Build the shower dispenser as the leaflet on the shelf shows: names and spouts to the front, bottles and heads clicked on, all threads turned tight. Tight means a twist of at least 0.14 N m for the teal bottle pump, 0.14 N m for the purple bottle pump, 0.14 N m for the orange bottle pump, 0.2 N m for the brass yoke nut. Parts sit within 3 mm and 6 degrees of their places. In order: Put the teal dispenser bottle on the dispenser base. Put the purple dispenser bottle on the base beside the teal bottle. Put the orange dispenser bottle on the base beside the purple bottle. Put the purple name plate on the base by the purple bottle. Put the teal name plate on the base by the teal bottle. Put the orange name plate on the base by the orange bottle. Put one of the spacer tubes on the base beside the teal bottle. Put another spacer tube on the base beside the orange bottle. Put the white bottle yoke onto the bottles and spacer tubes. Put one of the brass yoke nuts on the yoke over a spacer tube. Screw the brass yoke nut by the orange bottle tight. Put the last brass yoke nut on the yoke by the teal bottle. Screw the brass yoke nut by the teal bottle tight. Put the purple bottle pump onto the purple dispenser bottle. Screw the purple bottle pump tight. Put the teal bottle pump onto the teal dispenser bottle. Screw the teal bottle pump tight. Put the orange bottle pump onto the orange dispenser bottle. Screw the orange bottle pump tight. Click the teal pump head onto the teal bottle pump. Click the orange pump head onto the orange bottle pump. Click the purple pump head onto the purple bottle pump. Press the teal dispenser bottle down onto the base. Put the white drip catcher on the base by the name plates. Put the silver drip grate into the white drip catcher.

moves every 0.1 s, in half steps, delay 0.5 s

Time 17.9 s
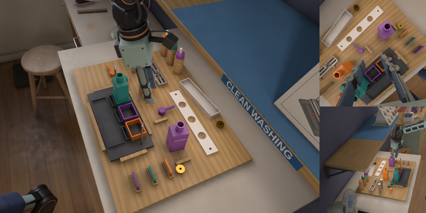C552 R509622353524597501505500400046e416533315

hold
R500500500500500500500
hold
hold
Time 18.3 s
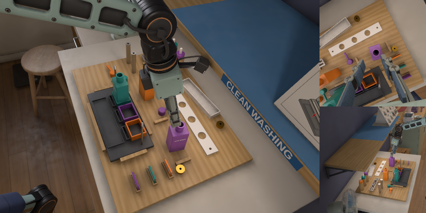C552 R520624341525597506525499403046e422534311

R502512501500498500500
R505526503
R507536503
R509536504
R507532503
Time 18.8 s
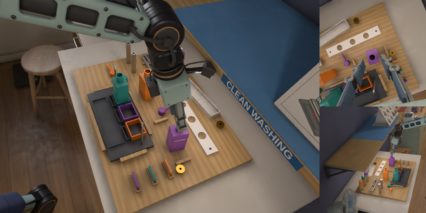C552 R521624340525597506526499403046e423534311

R506526501
R504514500501500498500
R500506500
hold
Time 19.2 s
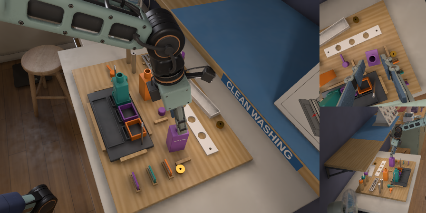C552 R523631341525597506527499404046e426536313

hold
R502500501500500500470
hold
R500500500
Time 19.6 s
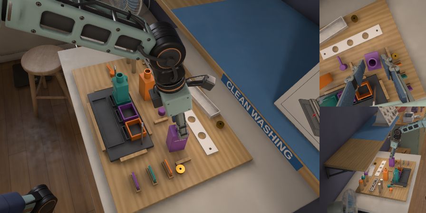C552 R524635341525597506527499404046e427537314

hold
hold
hold
R500498500
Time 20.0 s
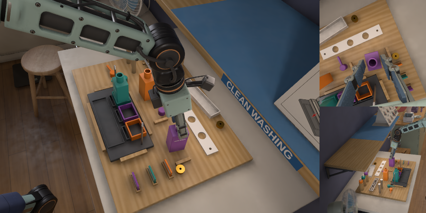C552 R524635341525597507527499404031e427537314

R500486500500502500492
R495472502500506500500
R477462511503520499500
R458456522508540497500
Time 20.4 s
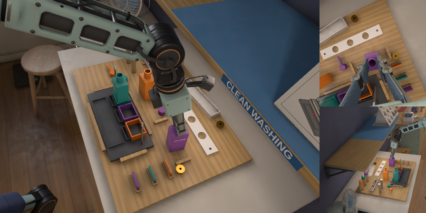C552 R524635341525597507527499404023e427537314

R438452533511560496500
R427454538514572498500
R421464540515576501500
R419476539516580503500
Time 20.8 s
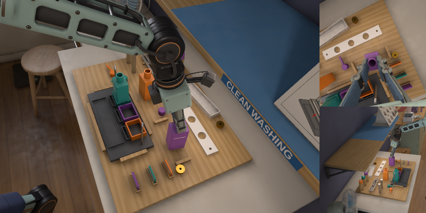C552 R522630342526596506520500402023e424535313

R419490541517580506500
R419502541519580507500e463496507
R425514537519574507500
R433522535516564508500
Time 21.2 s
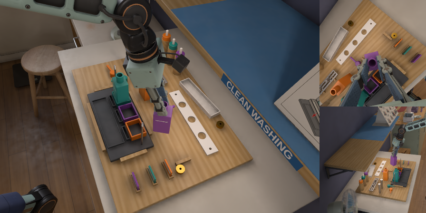C552 R505620351530595501464512407023e410530311

R453520524513546506500
R472514513509528504500
R486506507505514503500
hold
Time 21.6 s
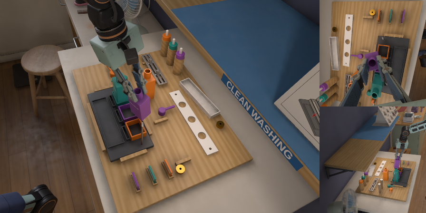C552 R489620359527596498423520439023e401529312

hold
hold
R500510500
R501518498502500501500
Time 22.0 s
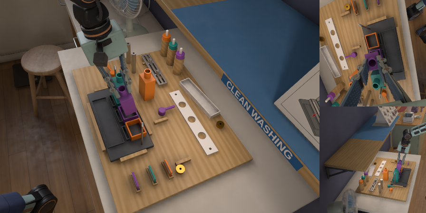C552 R482623363523597499410521461023e399529312

R501516498
R499510497
R495506491
R495502487497500501500
R504500502485500508500
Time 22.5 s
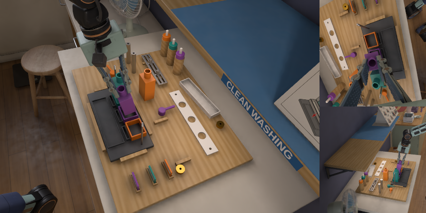C552 R482625363523597499410521461023e400529313

R511504523473500516500
R516512536467500518500
R515516534471500515500
R509516522483500508500
